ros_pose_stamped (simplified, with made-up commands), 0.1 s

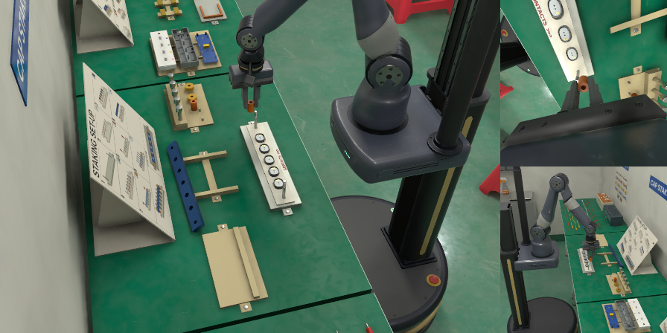R 384 -130 916, 1 0 -100, 100 0 1, 19. Base. Camera 698 1082 1925, -18 -68 -71, -97 25 0
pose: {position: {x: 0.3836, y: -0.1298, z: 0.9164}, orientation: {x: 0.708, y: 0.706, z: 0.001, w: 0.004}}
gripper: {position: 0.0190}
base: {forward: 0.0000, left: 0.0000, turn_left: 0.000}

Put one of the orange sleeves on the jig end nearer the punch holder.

pose: {position: {x: 0.3715, y: -0.1325, z: 0.9139}, orientation: {x: 0.708, y: 0.706, z: 0.001, w: 0.004}}
gripper: {position: 0.0003}
base: {forward: 0.0000, left: 0.0000, turn_left: 0.001}
